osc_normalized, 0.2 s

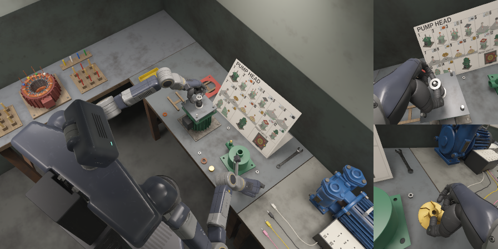R 470 -381 34, 32 13 -94, 37 -93 0, 23, tips 16 21 106, 17 73 108, 6 44 74, -9 40 66, -21 39 59. L 625 18 215, -5 -38 -92, -99 15 -1, 12, tips 17 -27 107, 18 -64 108, 6 -45 63, -10 -43 57, -22 -42 51. Base. Camera -111 -495 1466, 40 33 -86, 59 -81 -3

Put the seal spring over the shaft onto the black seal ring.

[0.000, 0.000, 0.000, 0.000, 0.000, 0.000, 0.52, 0.000, 0.000, 0.000, 0.000, 0.000, 0.000, 0.000, 0.000, 0.000, 0.000, 0.000, 0.000, 0.000, 0.000, 0.000, -0.001, -0.002, -0.080, 0.000, 0.000, 0.000, 0.82, 0.000, 0.000, 0.000, 0.000, 0.000, 0.000, 0.000, 0.000, 0.000, 0.000, 0.000, 0.000, 0.000, 0.000, 0.000, 0.000, 0.000, 0.000]
